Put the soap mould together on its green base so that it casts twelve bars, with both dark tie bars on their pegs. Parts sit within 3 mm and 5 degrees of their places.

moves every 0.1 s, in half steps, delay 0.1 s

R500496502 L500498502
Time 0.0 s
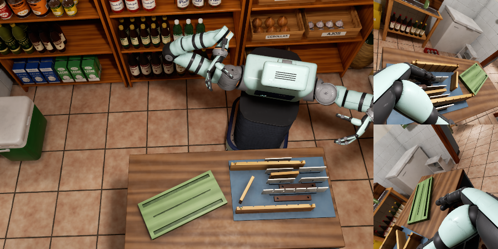C563 R524808452541523412413538469081t513490603i518589604m503590605e470830514 L632804395409534525510460591081t513510603i518411604m503411605e716836432

R501494504 L501494504
R501488506e506492517 L501488506e500490502
R501480506498500500500e509484535 L502478508498500500500e502480508
R504470507e510472537 L502470508e502470510
R504466507e510464537 L501466506e502464510
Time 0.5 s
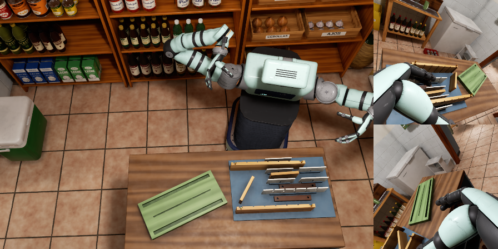C563 R524804453541522412413538469081t513490603i518589604m503590605e472827520 L632799396409534524510460591081t513510603i518411604m503411605e716832434

R501460506e510456537 L501460504e502458508
R501454504e509448535 L500454502e500454508
R501448504e511444530 L500448502e497452505
R501448504e509446525 L501448504498500500500e496454501
R500456502498500500500e507452523 L498456502e497460505
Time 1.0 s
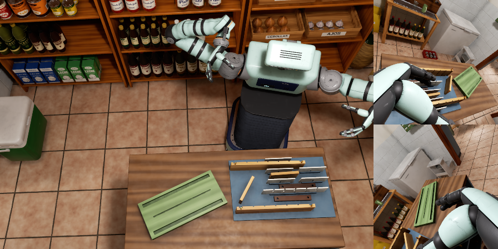C563 R525791454542523412413538469081t513490603i518589604m503590605e475813529 L633787396409534525510461591081t513510603i518411604m503411605e716819436

R498460500e512452538 L500462500e499458506
R498458502e528444564 L500458502e500456508
R501456506e543436577 L501454504e500452510
R501456506e549434577 L501456504e498452509
R500456502e557430574 L500458502e497454507
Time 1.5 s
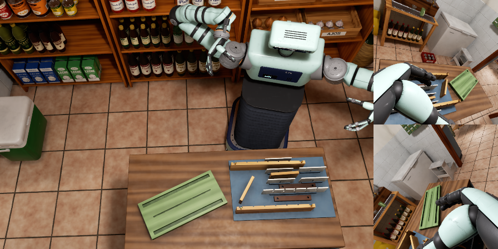C563 R525779454541522412413537468081t513490603i518589604m503590605e483797546 L633775397409533524510461592081t513510603i518411604m503411605e716806439

R500458500e552430563 L500460500e497456507
R500458502e545432548 L500458500e497456507
R498458502e535434538 L500458500e498456509
R498456502e526434527 L498456502e497454507
R498454502e521434520 L498454502e497454507
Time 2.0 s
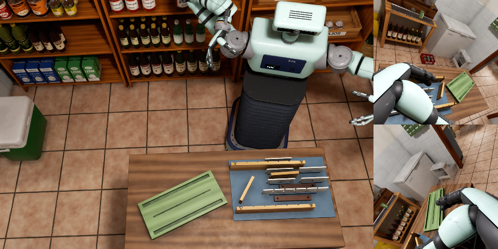C563 R525768453541522412413537468081t513490603i518589604m503590605e494778559 L633764396409533525510461592081t513510603i518411604m503411605e715793441

R498458502e513438514 L500458502e497456507
R500458502e506442507 L500458500e497456507
R500458502e501444504 L498458500e497456507
R498458502e498444502 L498456502e497456505
R498456502e498444500 L500454502e497454505
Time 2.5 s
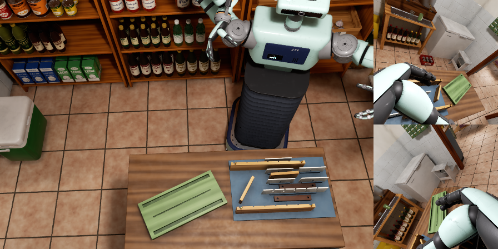C563 R525756453542522412413537468081t513490603i518589604m503590605e496762561 L633752396409533525510461592081t513510603i518411604m503411605e714781442

R500454502e498444500 L500456502e497454507
R500454500500500500500e498446498 L500456502e497454505
R498456500e498448498 L500456500502500500500e495456503
R498458502e498450500 L498458500e497456505
R500456502e498448500 L498454502e497454507
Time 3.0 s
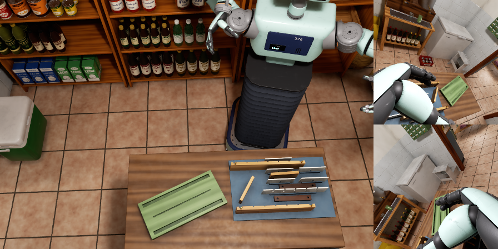C563 R525745453542522412413537468081t513490603i518589604m503590605e495747562 L633741396409533525510460591081t513510603i518411604m503411605e713769444

R500454502e498448498 L498454502e497454505
R498454502502500500500e498450498 L500456502e497456505
R498458502e498452500 L500458500e499458504
R500460502e498452500 L500458500e499456504
R500456500e498452498 L500456500e499454504
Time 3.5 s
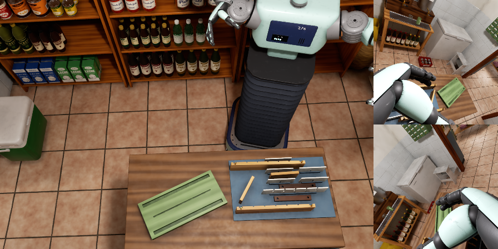C563 R525733453542523412413538469081t513490603i518589604m503590605e494734561 L632729395409533525510460591081t513510603i518411604m503411605e713756445

R500456500e498454498 L500458500e499456504
R498462502e498456500 L498462502e499460504
R498468502e496456501 L498468502e503462505
R500474500e498464498 L500474502e503468505
R500482500e500478498 L500482502e500480502
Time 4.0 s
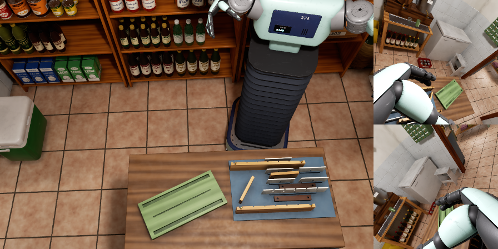C563 R524724452542523412413538469081t513490603i518589604m503590605e493722561 L632720395409533525510460591081t513510603i518411604m503411605e713745447

R500490502e498492498 L500490500e498490498
hold
hold
hold
L499494504
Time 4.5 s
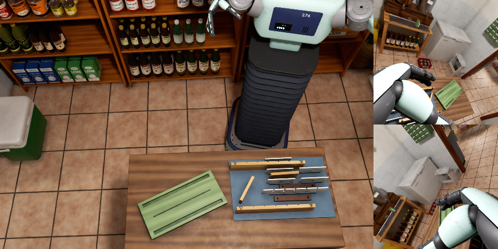C563 R524723452542523412413538469081t513490603i518589604m503590605e493721561 L632720394409533525510460591081t513510603i518411604m503411605e713745446

hold
B500499500
B502495501
B505488503
B507481505
L485494499502500498500 B509475506
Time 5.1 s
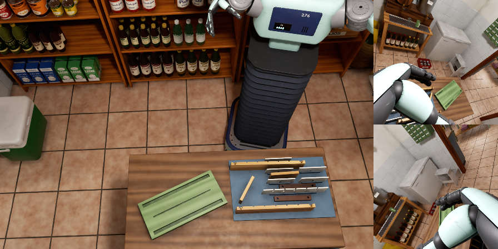C563 R523723451542523412413537468081t513490603i518589604m503590605e487721559 L631719395409533524510460591081t513510603i518411604m503411605e709744447

B512469508
L490496500 B514463509
B516458510
B518453512
B520449513
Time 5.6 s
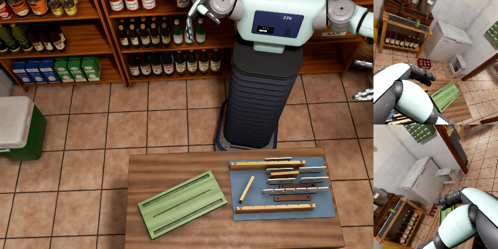C563 R503723445545523414414538465081t513490603i518589604m503590605e463721551 L613719392408534521506460591081t513510603i518411604m503411605e688744447

B522445514
B523441515
B524439515
B525436516
B525434517
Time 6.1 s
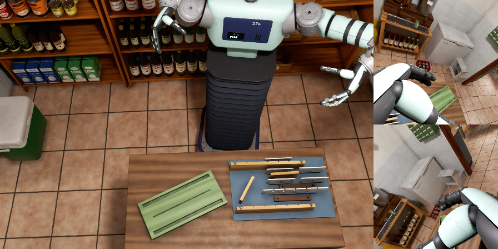C563 R473723434550523416416538460081t513490603i518589604m503590605e427721537 L586719387407534516501460592081t513510603i518411604m503411605e657744446

B525435517
B526435516
B526435516
B525436516
B524438516
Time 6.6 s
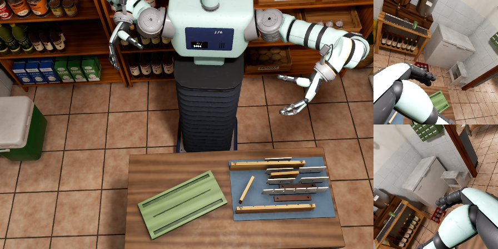C563 R440723419555523420419538455081t513490603i518589604m503590605e388721519 L555719379406534510495460591081t513510603i518411604m503411605e623744443

B523440515
B522443514
B521447513
B519451512
B517456511
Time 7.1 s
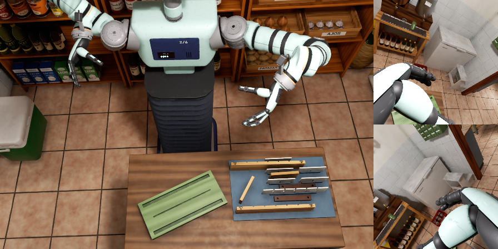C563 R411723404560523423422538451081t513490603i518589604m503590605e355721502 L529719371406534505490460591081t513510603i518411604m503411605e595744439

B515461510
B513467508
B510473507
B508479505
B505486504
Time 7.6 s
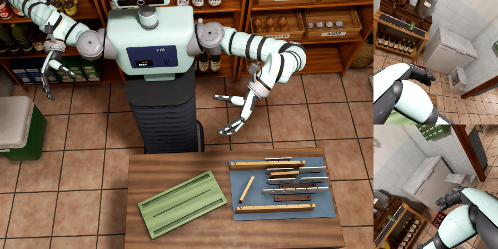C563 R395723394562523425423538448081t513490603i518589604m503590605e338721492 L513719365406534502487459591081t513510603i518411604m503411605e579744436

B503492502
hold
hold
hold
hold
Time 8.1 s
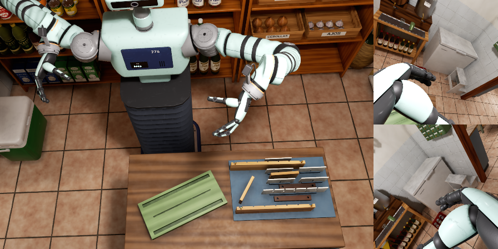C563 R393723393562523425424538448081t513490603i518589604m503590605e335721491 L512719365406534501487460591081t513510603i518411604m503411605e577744435

hold
hold
hold
hold
hold
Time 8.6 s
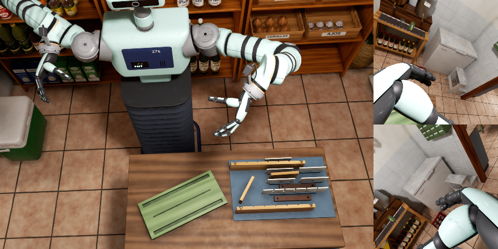C563 R393723393562523425424538448081t513490603i518589604m503590605e335721491 L512719365406534501487460590081t513510603i518411604m503411605e577744435

hold
E505507
E521529
E545562
E567592
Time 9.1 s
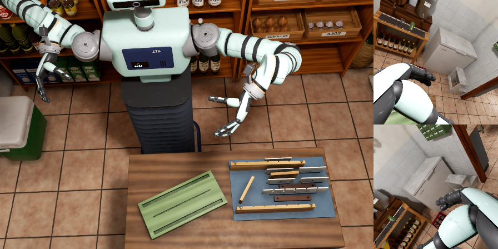C563 R393723393562523425424538448081t513490603i518589604m503590605e336721491 L512719365406534501487460591081t513510603i518411604m503411605e577744435

E579608
E576605
E560583
hold
hold
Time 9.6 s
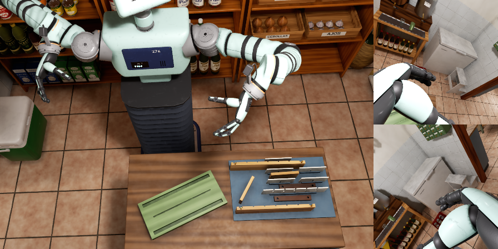C563 R393723393562523425424538448081t513490603i518589604m503590605e336721491 L512719365406534501487460591081t513510603i518411604m503411605e577744435

hold
hold
hold
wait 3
L495494502499502502500
L483488502498504508500
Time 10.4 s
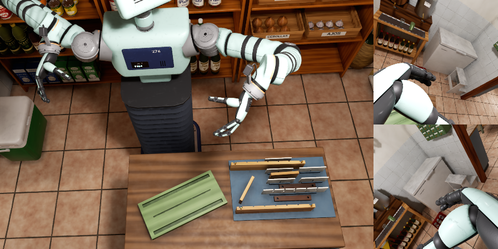C563 R393723393562523425424538448081t513490603i518589604m503590605e335721491 L512719365406533501487460591081t513510603i518411604m503411605e577744435

L472480501495506518500
L461472501493510526500e494510485
L450460504492512532500e492512482
L445450509491514541500e488520473
L446438511493518553500e487534470
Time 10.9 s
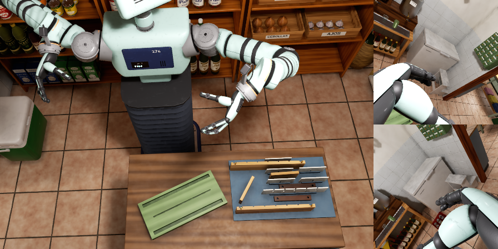C563 R393723393562523425424538448081t513490603i518589604m503590605e336721491 L502711365401512508503464593081t513510603i518411604m503411605e575748430

L451426514497518564500e483538465
L464418516502520574500e482544467
L484410516512522586500e478550465
L514408512526524599500e471560461
L549420497542530610500e469570465
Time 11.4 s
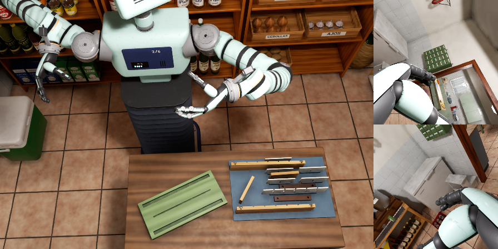C563 R393723393562523425424538448081t513490603i518589604m503590605e336721491 L493688369419447524541477588081t513510603i518411604m503410605e569760420

L583438477555536619500
L613472453565540623500
L629516432571542624500
L632564413576544627500
L623612406580544624500e444594490
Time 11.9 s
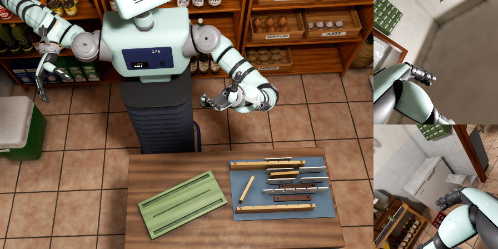C563 R393723393562523425424538448081t513490603i518589604m503590605e336721491 L524680355519403484581506558081t513510603i518411604m503410605e559782414

L603658408583542623500e440594497
L570692422584540617500e438590505
L540712444582538612500e439584512
L512716470580532603500e438578518
L504714500579524594500e443570525
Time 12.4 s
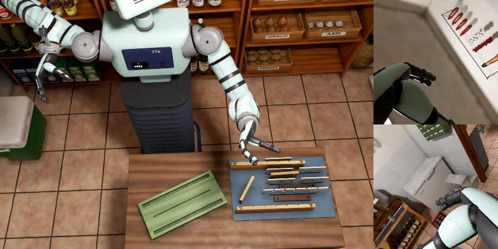C563 R393723393562523425424538448081t513490603i518589604m503590605e336721491 L546732332561500421567553552081t513510603i518411604m503410605e543806417

L535714528576508581500e460566540
L577712559574490568500e479560550
L600704585573478558500e491554557
L597684601566474550500e495546559
L582658612557474541500e495538554
